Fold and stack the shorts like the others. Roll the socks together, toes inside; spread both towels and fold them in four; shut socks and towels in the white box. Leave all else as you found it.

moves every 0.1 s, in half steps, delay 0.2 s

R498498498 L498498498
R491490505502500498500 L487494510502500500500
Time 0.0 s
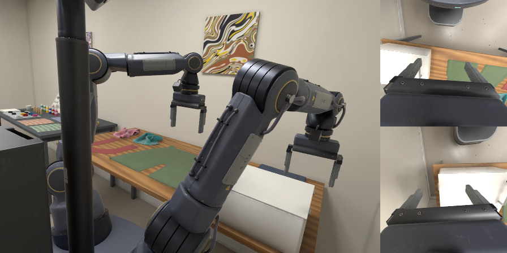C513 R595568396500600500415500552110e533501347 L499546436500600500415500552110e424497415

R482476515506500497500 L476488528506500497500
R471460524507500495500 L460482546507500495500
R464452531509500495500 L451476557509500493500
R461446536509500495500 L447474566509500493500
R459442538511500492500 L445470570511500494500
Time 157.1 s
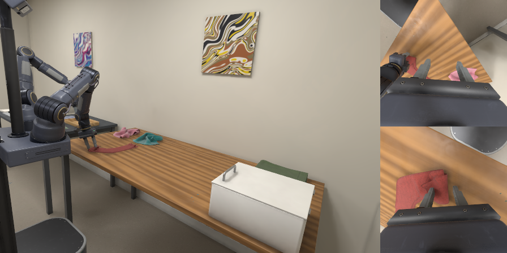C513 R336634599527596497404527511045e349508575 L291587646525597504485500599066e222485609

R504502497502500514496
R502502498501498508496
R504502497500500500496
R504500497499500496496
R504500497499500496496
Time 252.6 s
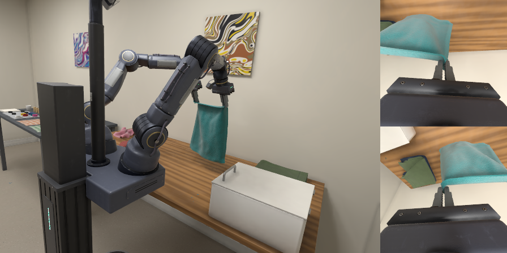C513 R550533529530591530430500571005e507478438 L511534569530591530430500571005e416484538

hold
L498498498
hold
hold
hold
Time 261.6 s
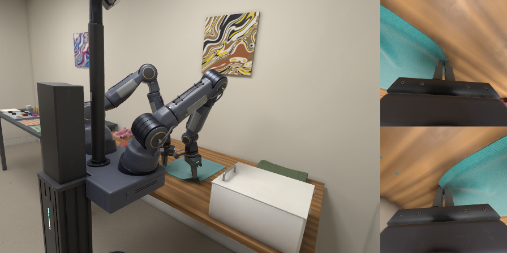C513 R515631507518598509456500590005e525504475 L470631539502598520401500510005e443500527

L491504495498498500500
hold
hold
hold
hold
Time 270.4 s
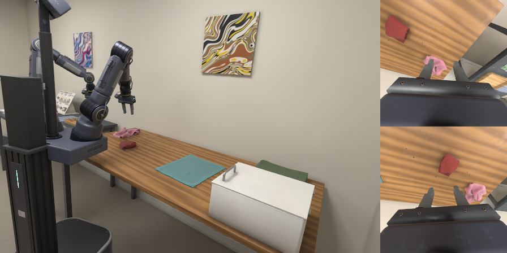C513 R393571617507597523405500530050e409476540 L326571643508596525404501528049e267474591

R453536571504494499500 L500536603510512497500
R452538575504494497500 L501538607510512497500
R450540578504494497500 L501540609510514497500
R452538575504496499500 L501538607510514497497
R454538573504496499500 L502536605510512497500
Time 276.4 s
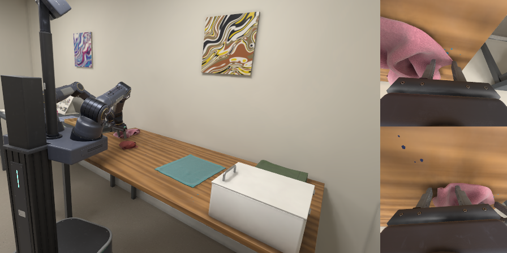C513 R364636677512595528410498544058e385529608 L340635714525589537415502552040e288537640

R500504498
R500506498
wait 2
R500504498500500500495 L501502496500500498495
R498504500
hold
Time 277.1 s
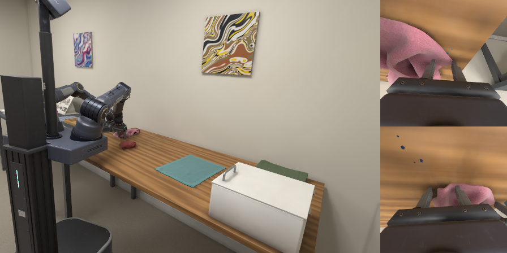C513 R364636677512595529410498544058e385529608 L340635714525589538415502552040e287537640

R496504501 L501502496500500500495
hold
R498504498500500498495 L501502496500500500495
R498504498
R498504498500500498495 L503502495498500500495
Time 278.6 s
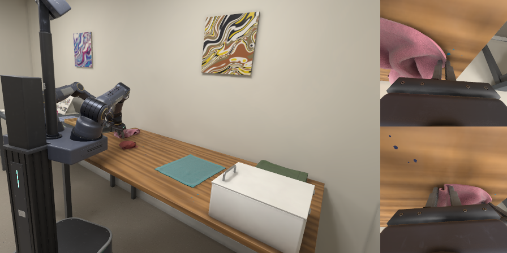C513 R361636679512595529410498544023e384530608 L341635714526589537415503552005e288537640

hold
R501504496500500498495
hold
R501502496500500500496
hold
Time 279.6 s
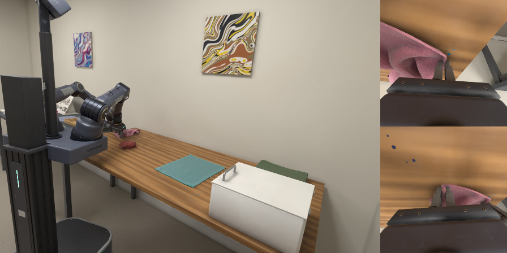C513 R361636679512595529410497544009e383530608 L341635714526589538414502552005e288537640

R505490495500502500500 L499490494498502500500
R509478495502504498500 L498476488498504500500
R511462494502504498500 L494462487500506502500
R511454494502504498500 L494454485500506502500
R515450494502506498500 L494450483499506504500
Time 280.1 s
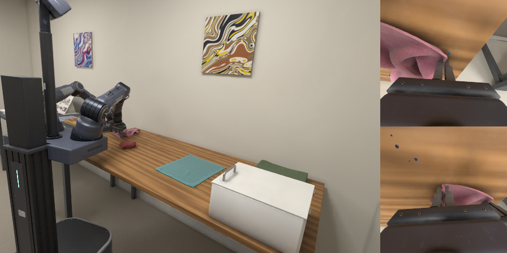C513 R362633679513595529411499546007e384527607 L341633712526589536415503553005e287533640

R515450494502506498497 L494448483499506504500
R515448494502506498500 L494448485500506502500
R514452496502506498500e514476488 L492454485500506502500
R514458496 L492458487498504502500
R512466496500504498505 L494466489498504502500
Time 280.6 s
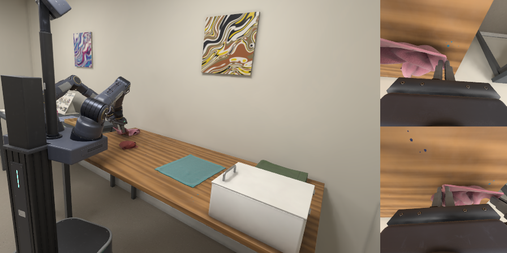C513 R366620678516594529414499550006e386518604 L339620709526590535418501558005e283522637

R507480495 L497480492
hold
R502498498
hold
L500498498
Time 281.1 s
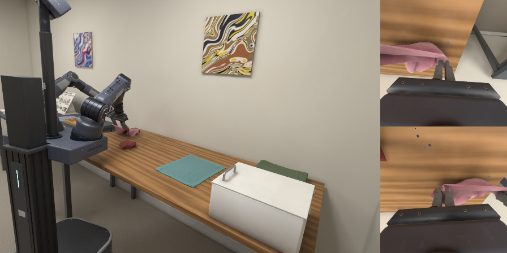C513 R368615677518594529415500552007e387515602 L338615707526591534419501559005e281519636

hold
hold
hold
hold
hold
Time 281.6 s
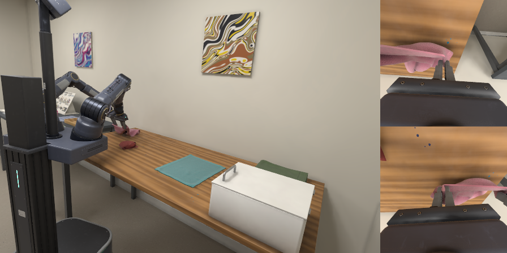C513 R368615677518594529415500552007e387515602 L338615707525591534419501559005e281519636

hold
R501484496 L500482498
R501468496 L499466496
R502454498502498500500 L499452496502498500500
R501454496 L499450494
R501446496502500498500 L497444494500496500500e490476487
R501444496502500498500 L497440492
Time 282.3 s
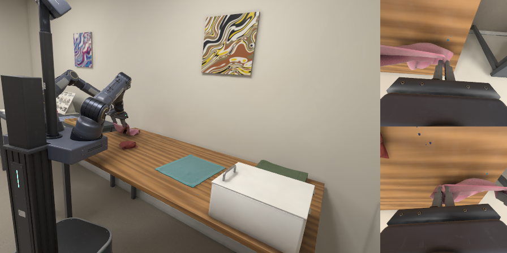C513 R368608677518594530414500551007e388511600 L338608707525590535419500559005e280514633

R504438497502498498500 L497438492500496500500
R506434497 L499432490
R505432495502498500500 L496430486500496502500
R505432495 L496428486
R505428495502498498500 L496428484500496500500
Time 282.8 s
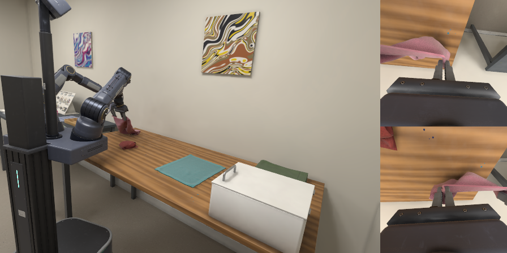C513 R368593677518593531414500550007e389503594 L337592705525590535417501556005e278505628

R505426495502498498500 L496426482502496500500
R505426493502498498500 L494426483502496500500
R507428493502498498500e511480478 L494426483500496500500
R507428491504498497500 L495426480500496500500
R509428489 L497426478500496500500
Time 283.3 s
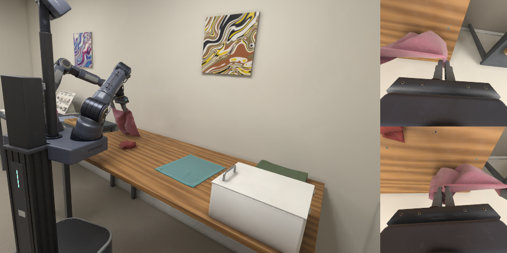C513 R369574676519592534413500549007e391495588 L335574702523590537415500553005e275495621

R506426483 L496426472500496500500
R505430481502498498500 L496430470500496500500
R505432477 L496434468500496502500
R506432473502498498500 L495434466500496502500
R506434473502498498500 L497438464500496502500
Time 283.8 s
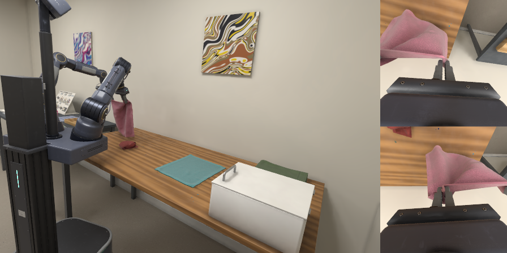C513 R371556673519591536412500547007e392489581 L335555695522590537413501550005e273487612

R504440471502498498500 L497440464500496500500
R504442471 L497444464500496500500
R504446471502500498500 L497448466502496500500
R504450473502498498500 L498454468
R505454475 L498456468500498502500
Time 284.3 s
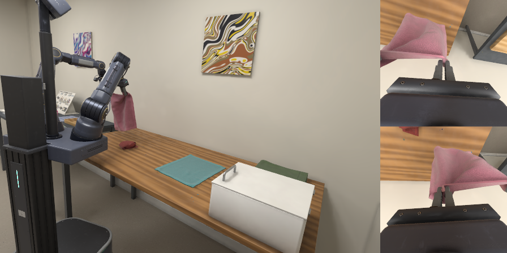C513 R371540666519591538411500546007e393483572 L334540687521590538412501547005e271481604

R505460477502500500500 L498462470
R503466479e508494485 L499468476500498500500
R502478486 L498480484500498500500
R503492494500500498500
R502500500 L498500500
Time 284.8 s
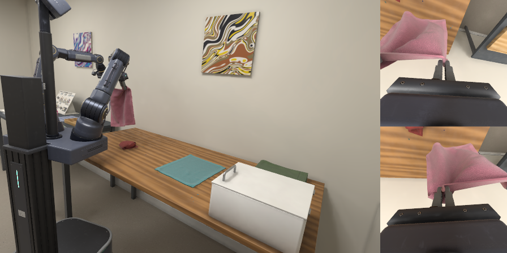C513 R372530661519590539411500545007e395480567 L334530680520590539411501545005e269478598

hold
hold
hold
hold
hold
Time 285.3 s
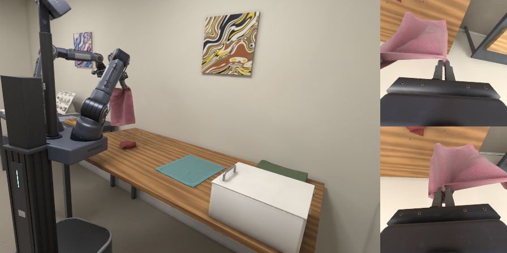C513 R372530661520590539410500545007e394480567 L334529680520590539411501545005e269478598

hold
hold
hold
hold
hold
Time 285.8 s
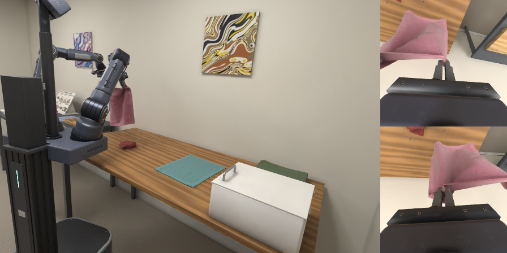C513 R372530661520590539410500545007e394480567 L334529679520590539411501545005e269478598

hold
hold
hold
hold
hold
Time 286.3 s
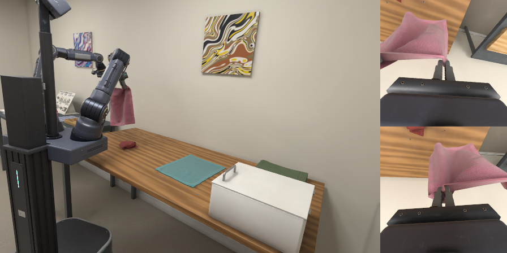C513 R372530661520590539410500545007e394480567 L334529679520590539411501545005e269478598

hold
hold
hold
hold
hold
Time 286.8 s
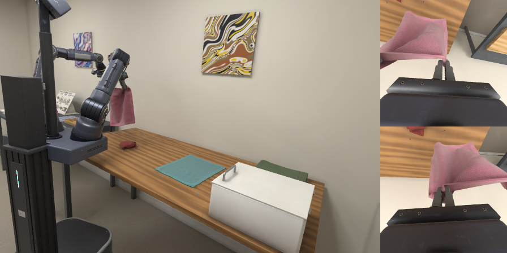C513 R372530661520590539410500545007e394480567 L334529679520590539411501545005e269478598

hold
hold
hold
hold
hold
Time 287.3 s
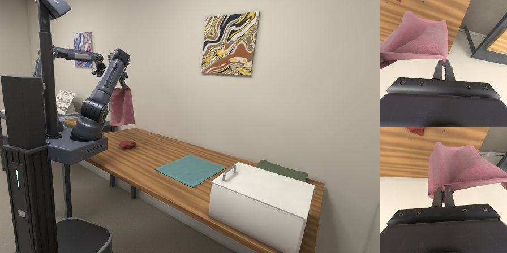C513 R372530661520590539410500545007e394480567 L334529679520590539411501545005e269478598

hold
hold
hold
hold
hold
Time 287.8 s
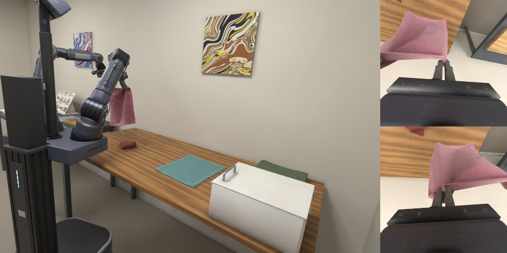C513 R372530661520590539410500545007e394480567 L334529679520590539411501545005e269478598

hold
hold
hold
hold
hold
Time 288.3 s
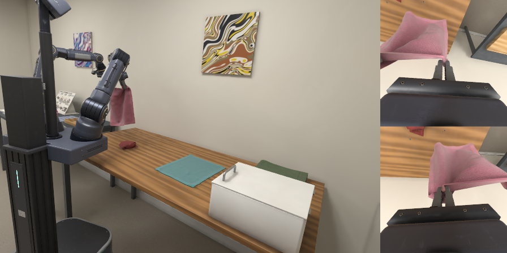C513 R372530661520590539410500545007e394480567 L334529679520590539411501545005e269478598

hold
hold
hold
hold
hold
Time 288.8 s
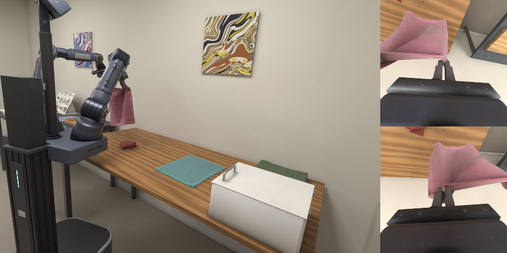C513 R372530661520590539410500545007e394480567 L334529679520590539411501545005e269478598

hold
hold
hold
hold
hold
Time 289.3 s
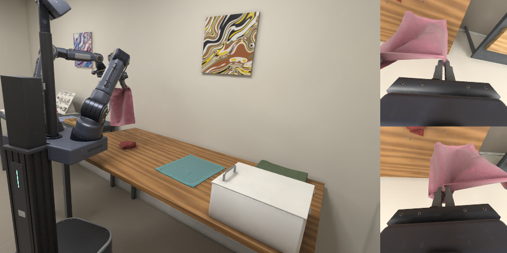C513 R372530661520590539410500545007e394480567 L334529679520590539411501545005e269478598

hold
hold
hold
hold
hold
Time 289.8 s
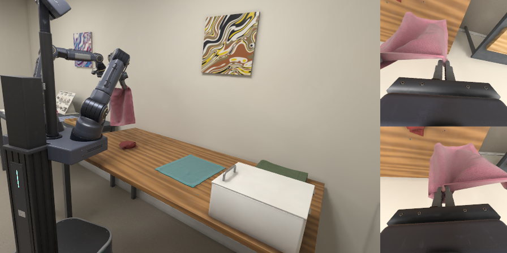C513 R372530661520590539410500545007e394480567 L334529679520590539411501545005e269478598

hold
hold
hold
B500498499
B498491493
B495479485
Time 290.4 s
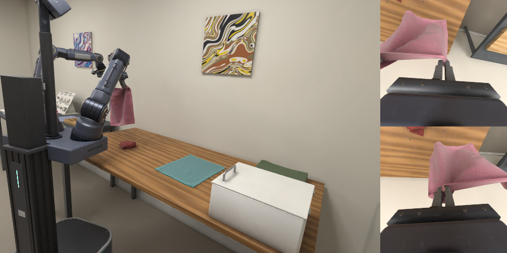C513 R372530661520590539410500545007e395480567 L334529679520590539411501545005e270478598

B491466475
B488455467
B485446461
B483440457
B482436453
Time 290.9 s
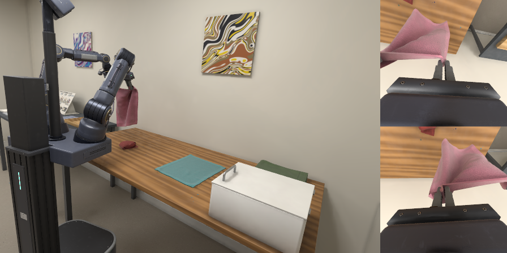C513 R396530648523590537414500551007e414480549 L359530669523590537414501552005e292478592

B481436452
B482439455
B484443458
B486449462
B489459469
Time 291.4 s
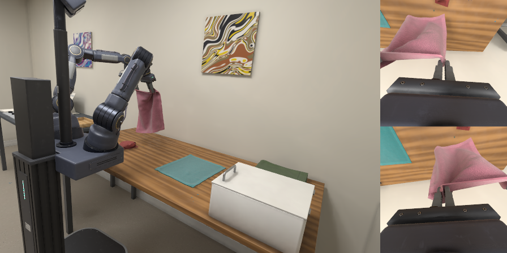C513 R441530614528590533424500565007e443480514 L409530641529590533424500565005e330478577

B492470478
B496484488
hold
hold
hold
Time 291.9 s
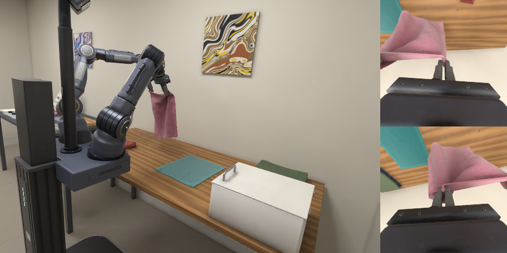C513 R463530594531590531429500571007e453480499 L433530624531590531430500571005e345478569

hold
hold
hold
hold
R498498498 L498498498
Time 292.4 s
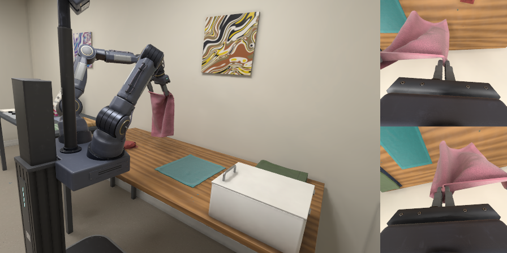C513 R462530595531590531429500571007e453480499 L432530625531590531430500571005e345478569

hold
hold
hold
hold
hold
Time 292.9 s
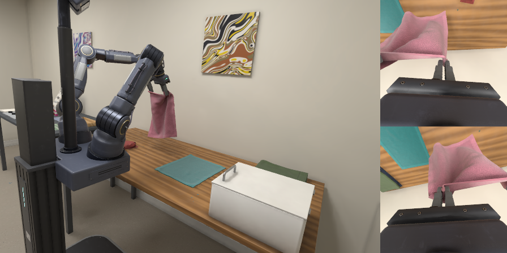C513 R462530595531590531430500571007e453480499 L432530625531590531430500571005e345478569

hold
hold
hold
hold
hold
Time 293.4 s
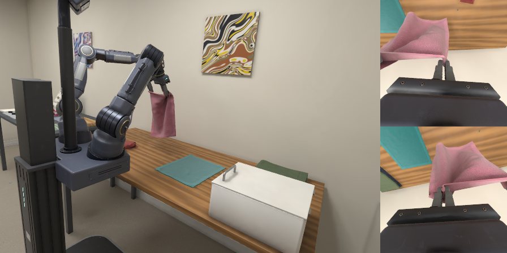C513 R462530595531590531429500571007e453480499 L432530625531590531430500571005e345478569

hold
R510500513502498498500 L506500511502498498500
R519502532503494495500 L512502527504494497500
R527506547505492495500 L516506540505492495500
R530510552507492495500 L518510544507492495500
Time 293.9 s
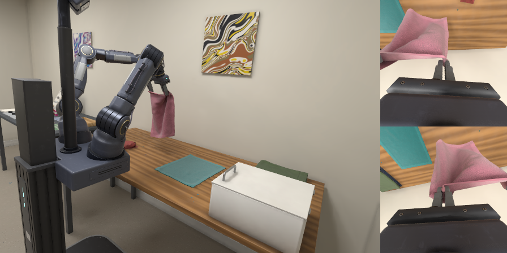C513 R463530597531589532429500570007e453481501 L433530626532589531429501570005e346479570

R532514554509492493500 L519514546509492495500
R532516556509492493500 L521516548509490495500
R532522558509492493500 L523520549509490493500
R532526556509492493500 L522524545509492493500
R531530552509492493500 L520530544509492493500
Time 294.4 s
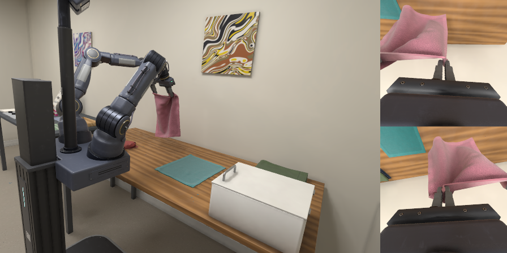C513 R471533611533586539424500565007e455487511 L438534638533586539423500564005e353482574

R529534546509492493500 L518534540509492495500
R524540541507492493500 L517538534507494495500
R521540537507494495500 L514540530507494495500
R518538530507496495500 L512538525507496495500
R515532522505496495500 L508534517506496497500
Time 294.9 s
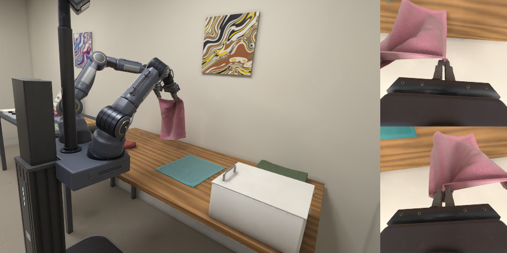C513 R478543624534581547419500559007e457495518 L444543649535581547419501559005e359487578

R508520511 L503518510
L500506502
hold
R499498496
hold
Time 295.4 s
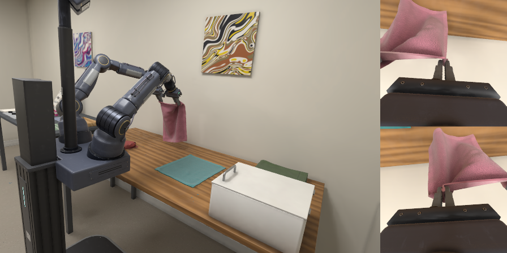C513 R481548629535579550418500557007e458497520 L446549653535579550418500557005e361488579

hold
hold
hold
hold
hold
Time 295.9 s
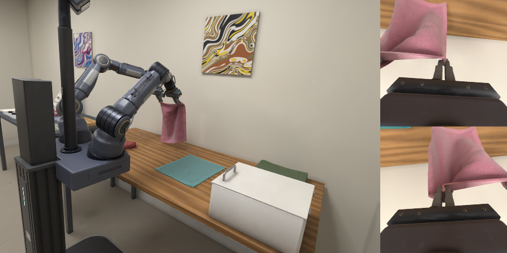C513 R481548629535579550418500557007e458497520 L446549653535579550418500557005e361489579

hold
hold
hold
R499500496 L497500496
R494510489 L493510491
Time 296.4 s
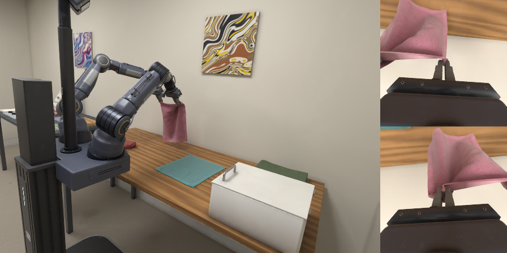C513 R481548629535579550418500557007e458497520 L446549653535579550418500557005e361489579

R489522481e511498490 L488522484
R487532476498500500500e511498488 L485532476498500502500
R484536474 L482536472
R482540470498500502500 L480538471498500502500
R479540469496500503500 L477540469498500502500
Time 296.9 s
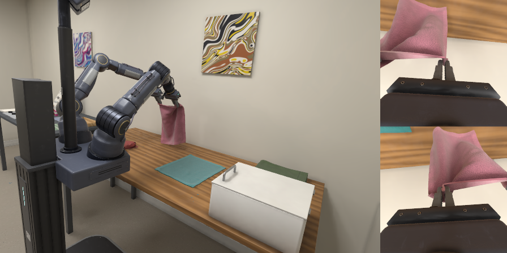C513 R478554625535579550418500557007e459495518 L444554650535580550418500557005e359487578

R479542467496500503500 L477544467496500503500
R477548465496500503500 L475548465496500503500
R474548461496500503500 L473548463496500503500
R472550457494502503500 L472550459495500505500
R472550455494502503500 L470550458495498505500
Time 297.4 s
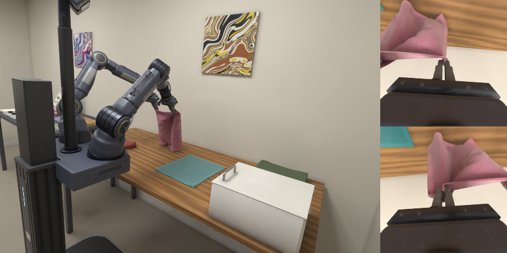C513 R473566618533581548418500557007e459493515 L438566642534581548418500557005e358484575

R470554456493502505500 L470554456493496505500
R469554454493504505500 L467554454493496505500
R469554452493504505500 L467554452493496505500e506498497
R467554448493504505500 L465554450493496505500
R467554448493506505500e499502504 L465554450491494505500
